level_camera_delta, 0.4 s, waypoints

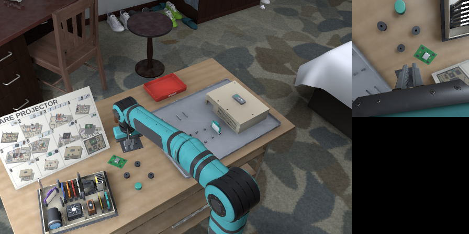R -136 1120 902, 0 100 1, -93 0 -36, 11. Camera 1216, 4 72 70, 100 -6 0

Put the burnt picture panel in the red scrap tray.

R402492387499500500500
